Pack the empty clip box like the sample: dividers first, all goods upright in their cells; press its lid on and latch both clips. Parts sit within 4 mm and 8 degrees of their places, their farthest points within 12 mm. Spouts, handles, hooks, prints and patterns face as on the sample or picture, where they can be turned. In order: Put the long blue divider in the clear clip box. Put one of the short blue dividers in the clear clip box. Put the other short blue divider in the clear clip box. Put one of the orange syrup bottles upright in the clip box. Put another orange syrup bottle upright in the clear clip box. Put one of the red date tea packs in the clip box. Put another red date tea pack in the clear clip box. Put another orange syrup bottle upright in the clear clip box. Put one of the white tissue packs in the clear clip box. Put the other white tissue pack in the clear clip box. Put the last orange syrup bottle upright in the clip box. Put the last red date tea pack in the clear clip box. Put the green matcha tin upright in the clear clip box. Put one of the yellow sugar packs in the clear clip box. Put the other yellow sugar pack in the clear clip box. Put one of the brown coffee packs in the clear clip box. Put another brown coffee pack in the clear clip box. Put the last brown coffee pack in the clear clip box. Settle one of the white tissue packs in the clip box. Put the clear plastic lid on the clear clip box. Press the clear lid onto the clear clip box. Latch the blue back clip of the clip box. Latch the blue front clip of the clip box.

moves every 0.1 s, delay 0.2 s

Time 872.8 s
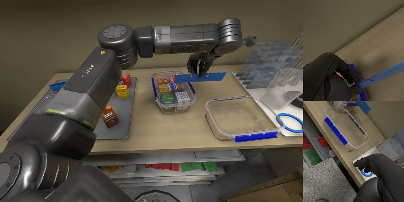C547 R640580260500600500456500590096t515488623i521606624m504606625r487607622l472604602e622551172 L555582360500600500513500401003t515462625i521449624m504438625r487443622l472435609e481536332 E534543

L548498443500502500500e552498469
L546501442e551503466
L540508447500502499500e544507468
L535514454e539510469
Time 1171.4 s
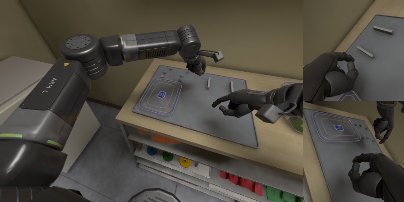C548 R554586306500600500473500596000t533578595i529610622m505540564r490537559l478538554e625546239 L542589367500600500440500420000t533422595i529390621m506460564r490462559l478462555e450539326 E519543

R440514512500510500500 L464512522500485500500e483504501
R445517511501508501500 L468516520500488500500
R450520509500506500500 L470517518500491500500
R455521508500504500500 L474518516500493500500
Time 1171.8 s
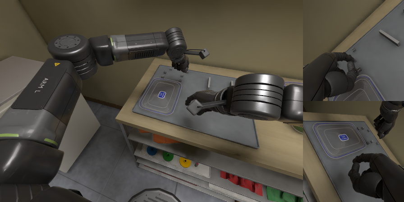C548 R531591311500600500486500599000t533578595i529610622m505540564r490537559l478538554e610546263 L528594376500600500458500409000t533422595i529390621m506460564r490462559l478462555e443541326 E519543

R459522508500503500500 L476520515500495500500
R463522507 L478521514500496500500
R466523506e468513520 L480521512
R469522505e471512516 L483518510501498500500
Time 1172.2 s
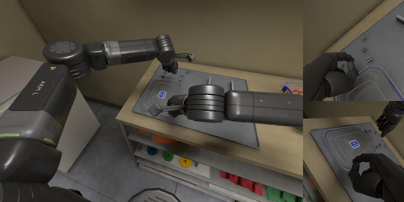C548 R515599315500600499491501600000t533578595i529610622m505540564r490537559l478538554e595551275 L519601382500600500465500406000t533422595i529390621m506460564r490462559l478462555e438545326 E519543

R472521505e472511514 L487515508
R477517503 L491512505
R484512503 L494508504
R492505501 L497503502
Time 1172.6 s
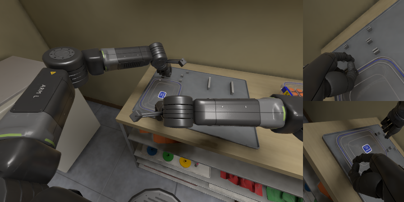C548 R504608317501600499491501600000t533578595i529610622m505540564r490537559l478538554e585555281 L514608386500600500466500406000t533422595i529390621m506460564r490462559l478462555e435549326 E519543

hold
hold
hold
hold
